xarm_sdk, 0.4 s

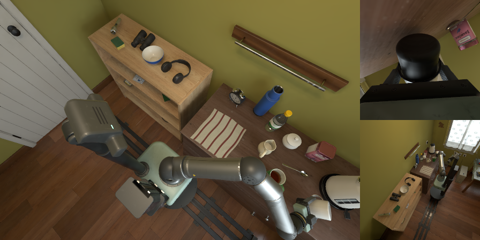R 355 -645 907, 84 -44 -33, 55 72 42, 80. Base. Camera -5 -124 1844, 29 27 -92, 65 -76 -2
arm.set_servo_cartesian([354.9, -644.9, 907.4, 127.9, 57.4, 95.7])
arm.set_gripper_position(616)
base.move(0.0, 0.0, 0.0)

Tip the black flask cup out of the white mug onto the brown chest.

arm.set_servo_cartesian([349.7, -633.9, 913.0, 116.3, 67.9, 85.3])
arm.set_gripper_position(539)
base.move(0.0, 0.1, 0.0)
